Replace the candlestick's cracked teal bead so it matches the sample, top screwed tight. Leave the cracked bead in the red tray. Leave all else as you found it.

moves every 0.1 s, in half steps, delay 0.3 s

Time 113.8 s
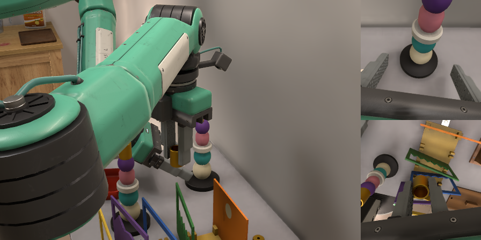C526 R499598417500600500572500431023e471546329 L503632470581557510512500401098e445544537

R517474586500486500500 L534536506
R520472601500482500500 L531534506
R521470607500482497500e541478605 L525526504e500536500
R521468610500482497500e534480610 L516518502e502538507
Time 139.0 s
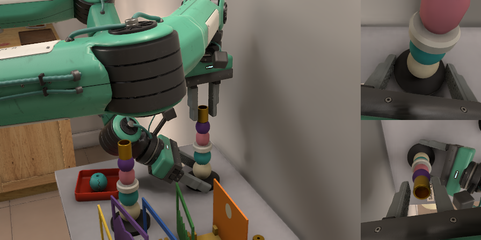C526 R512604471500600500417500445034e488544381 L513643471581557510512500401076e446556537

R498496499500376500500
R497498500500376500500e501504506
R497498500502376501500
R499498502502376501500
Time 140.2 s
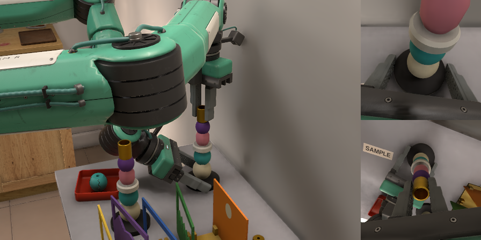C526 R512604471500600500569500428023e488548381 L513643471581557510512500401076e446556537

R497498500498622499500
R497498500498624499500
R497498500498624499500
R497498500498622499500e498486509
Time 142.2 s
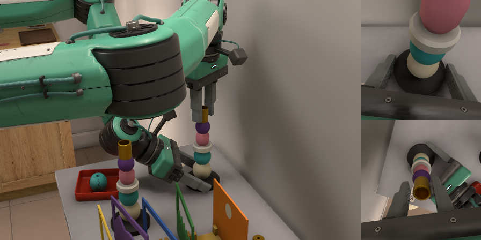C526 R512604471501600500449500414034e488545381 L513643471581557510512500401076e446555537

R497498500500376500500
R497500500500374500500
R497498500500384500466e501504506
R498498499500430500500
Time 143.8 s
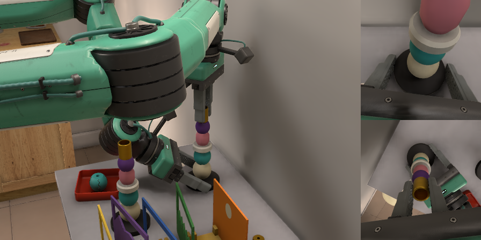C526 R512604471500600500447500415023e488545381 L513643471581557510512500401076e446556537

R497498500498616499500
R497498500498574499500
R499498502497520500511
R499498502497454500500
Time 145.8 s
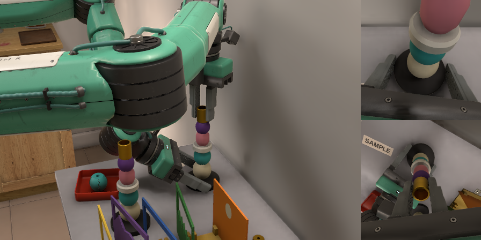C526 R512604471501600500584499446024e488549381 L513643471581557510512500401076e446555537

R497498500498624499500
R497498500498624499500
R499498502498622499500
R497498500498622499500
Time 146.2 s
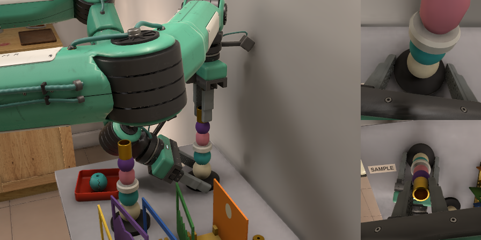C526 R512604471500600500532500405023e488547381 L513643471581557510512500401076e446556537

R497498500498624499500
R497498500498622499500e500490507
R499498502498622499500
R499498502498622499500
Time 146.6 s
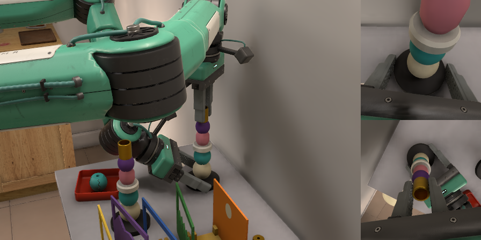C526 R512604471500600500447500415023e488546381 L513643471581557510512500401076e446556537

R499500502498614499500
R499500502498574499500
R499500502498530499500
hold
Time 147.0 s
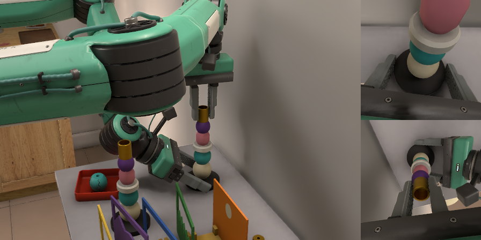C526 R512604471500600500401500487023e488544381 L513643471581558510513499401076e446555537

hold
R497498500500500500500
hold
hold
R499498502
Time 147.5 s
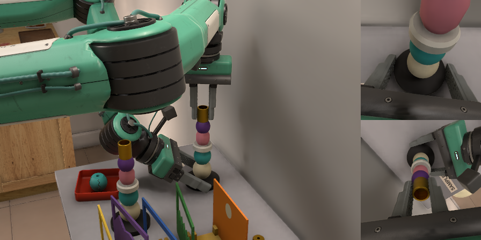C526 R512604471500600500400500510023e488543381 L513643471581558510513499401076e446555537

R497498500500500500500
hold
hold
hold
R499498502498490499511
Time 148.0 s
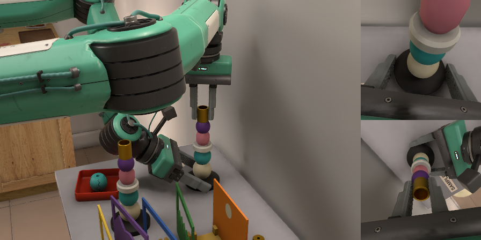C526 R512604471500600500401500511023e488543381 L513643471581558510512500401076e446555537

R499498502497448500500
R499498502499402502500
R499500502500380500500
R498500499500376500500
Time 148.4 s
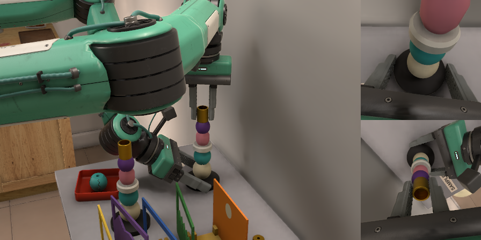C526 R512604471500600500400500508035e488543381 L513643471581557510512500401076e446555537

R498498499500376500500e500506503
R497498500502376501500
R497498500502376501500
R498496499499376502500
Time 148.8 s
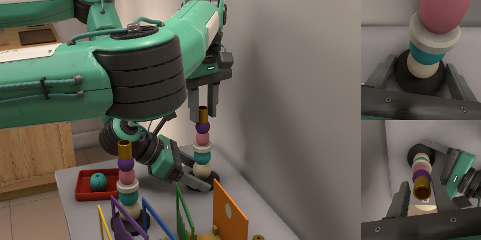C526 R512605471501600499424500436034e488546381 L513643471581557510512500401076e446555537

R498498499499376502500
R499498502502374501500
R497498500502376501500e500504503
R497498500500384500466
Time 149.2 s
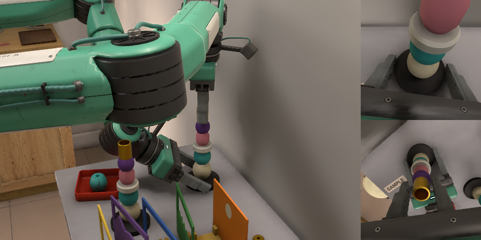C526 R512604471500600499502499400034e488547381 L513643471581557510512500401076e446556537

R497498500500430500500
R497498500500486500500
R498498499500550500500
R498498499498596499500
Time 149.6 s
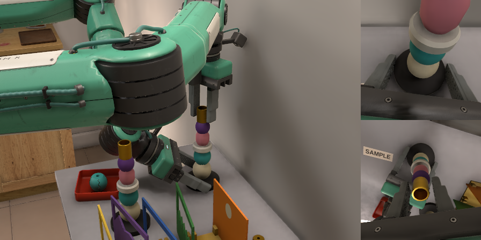C526 R512604471500600500578500438028e488548381 L513643471581557510512500401076e446556537

R498498499498618499500
R498498499498624499500
R497498500498624499500
R497498500498622499500e500488507
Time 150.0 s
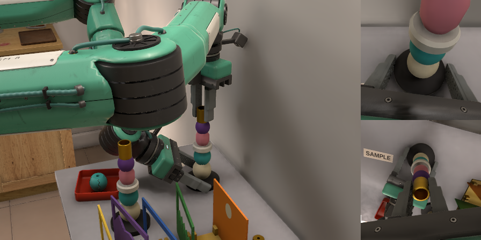C526 R512604471500600500561500421023e488548381 L513643471581557510512500401076e446556537

R497500500498622499500
R499500502497622498500
R499500502497622498500
R499500502498624499500
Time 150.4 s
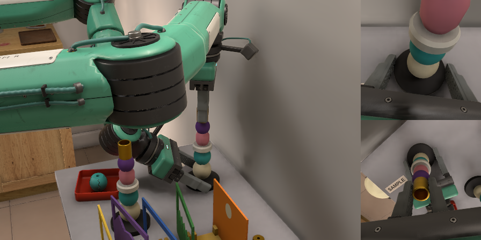C526 R512604471500600500478500403023e488547381 L513643471581557510512500401076e446556537

R497500500498624499500
R497500500498614499500
R499500502498574499500
R499500502497520500511
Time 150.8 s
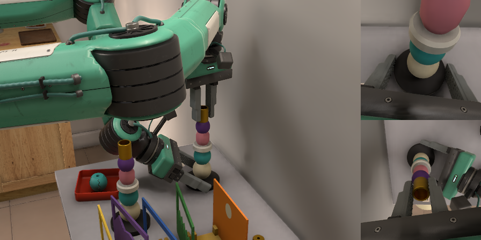C526 R512604471500600500410500456023e488545381 L513643471581558510512499401076e446556537

R499500502499456502500e500498507
R499500502500404500500
R498496499500380500500
R496498499500376500500
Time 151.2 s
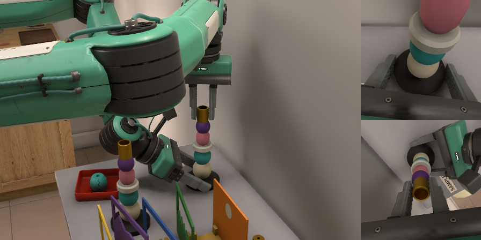C526 R512604471500600500400500507035e488544381 L513643471581557510512500401076e446556537

R497498500502376501500
R497498500502376501500
R498498499500374500500e502510504
R498498499500376500500
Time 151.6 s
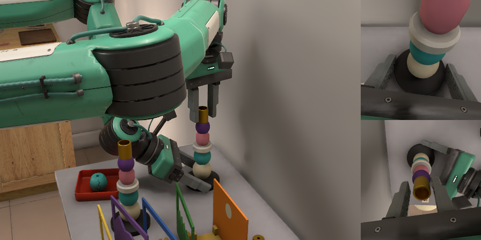C526 R512605471500600499423500436034e488546381 L513643471581557510512500401076e446555537

R499496502500376500500
R499498502500376500500
R497498500500376500500e501504506
R497498500499384502466
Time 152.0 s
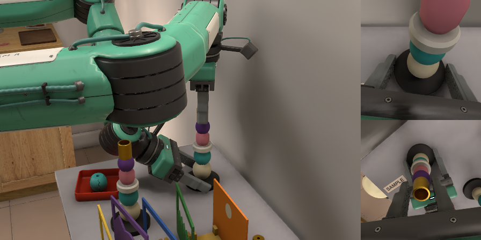C526 R512605471500600500503500400034e488547381 L513643471581557510512500401076e447555537

R497498500499430502500
R497500500500486500500
R498500499500550500500
R498500499500596500500
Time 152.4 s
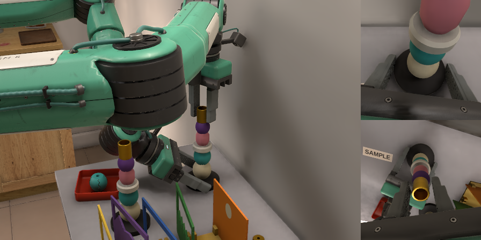C526 R512604471500600499579499438024e488548381 L513643471581557510512500401076e446555537

R498500499500618500500
R497500500498622499500
R497500500498624499500e499492504
R497500500498624499500
